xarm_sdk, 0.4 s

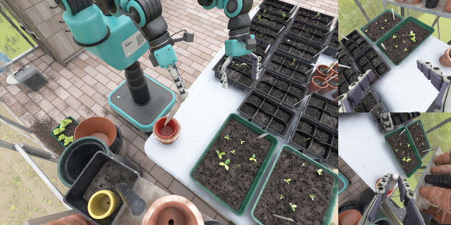R 573 -211 1049, 53 -5 -84, 59 -69 42, 21. L 712 -28 1004, 50 -32 -80, -54 -84 0, 115. Camera 741 -488 1493, -30 36 -88, 79 61 -2
right.set_servo_cartesian([572.5, -211.5, 1049.4, 153.8, -19.8, 50.1])
right.set_gripper_position(157)
left.set_servo_cartesian([712.1, -27.9, 1004.4, -179.8, -36.8, -33.1])
left.set_gripper_position(842)

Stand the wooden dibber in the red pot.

right.set_servo_cartesian([572.1, -206.9, 1034.0, 154.1, -19.2, 50.7])
right.set_gripper_position(85)
left.set_servo_cartesian([711.7, -28.2, 1004.6, -179.8, -36.8, -33.1])
